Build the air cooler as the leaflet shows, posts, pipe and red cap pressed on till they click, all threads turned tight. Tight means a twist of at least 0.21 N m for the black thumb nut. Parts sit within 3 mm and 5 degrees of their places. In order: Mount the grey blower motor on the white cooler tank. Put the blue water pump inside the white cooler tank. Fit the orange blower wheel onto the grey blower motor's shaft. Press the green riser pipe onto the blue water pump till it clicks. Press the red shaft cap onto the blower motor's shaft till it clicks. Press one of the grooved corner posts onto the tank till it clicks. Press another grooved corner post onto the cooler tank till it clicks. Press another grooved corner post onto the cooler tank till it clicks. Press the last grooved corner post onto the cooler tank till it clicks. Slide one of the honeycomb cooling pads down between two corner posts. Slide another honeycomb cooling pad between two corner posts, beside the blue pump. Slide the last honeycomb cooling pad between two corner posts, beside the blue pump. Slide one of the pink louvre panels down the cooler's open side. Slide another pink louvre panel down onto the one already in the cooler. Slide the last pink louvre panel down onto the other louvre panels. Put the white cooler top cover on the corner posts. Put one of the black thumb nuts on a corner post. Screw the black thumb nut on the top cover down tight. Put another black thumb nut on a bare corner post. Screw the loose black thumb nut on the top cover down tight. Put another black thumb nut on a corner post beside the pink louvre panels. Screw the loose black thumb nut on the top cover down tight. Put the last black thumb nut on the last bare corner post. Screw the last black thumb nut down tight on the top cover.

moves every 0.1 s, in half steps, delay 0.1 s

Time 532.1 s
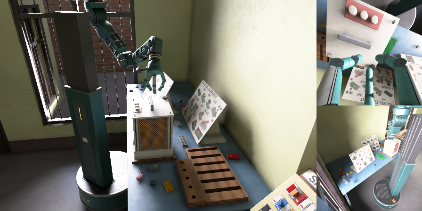C526 R492610526500600500494500600037t500473652i523513652m477513652e448587580

R430480558500446500500
R436484556500454500500
R450488547501466502500
R471492529501482502500
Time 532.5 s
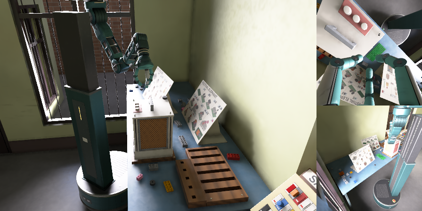C526 R479606538500600499462501593037t500473652i523513652m477513652e438596586

hold
hold
R502500499
B500500500
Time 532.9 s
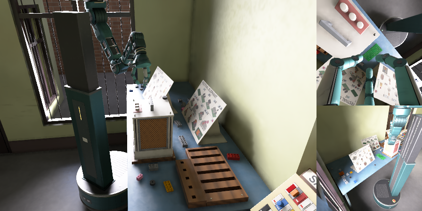C526 R478606539500600500460500591037t500473652i523513652m477513652e438596586

B496500506
B487500518
B476499530
R498500497 B466499538
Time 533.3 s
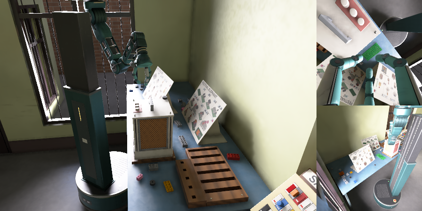C526 R480606542500600499454500589037t500473652i523513652m477513652e436596585

B458499545
R497500492502498499500 B452499555
R499500496 B447498564
B445498570
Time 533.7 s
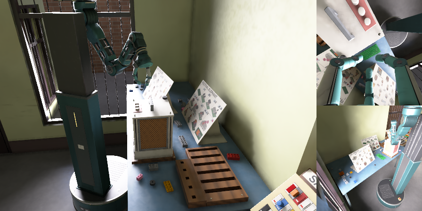C526 R480606539500600500439500579037t500473652i523513652m477513652e430596575

R502502503 B444498573
B446498572
B449498570
B454498563
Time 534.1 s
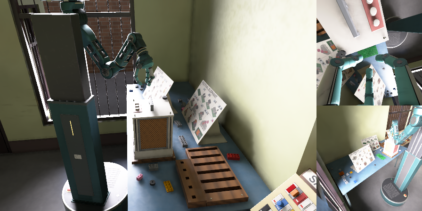C526 R482606538500600500423500564037t500473652i523513652m477513652e425596563

B461499553
R502500503 B470500541
B480500528
R501500504 B490500516
